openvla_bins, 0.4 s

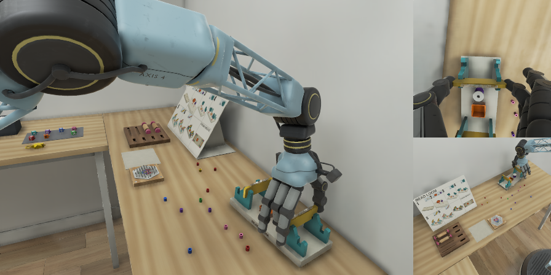R 232 194 655, 13 95 28, -86 25 -45, 105, tips 0 -71 176, 30 95 176, 0 58 178, -30 96 176. Base. Camera 529, 2 -92 -40

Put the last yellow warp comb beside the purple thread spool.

130 128 130 124 125 135 152 128 128 128 128 128 128 128 128 128 128 128 128 128 128 128
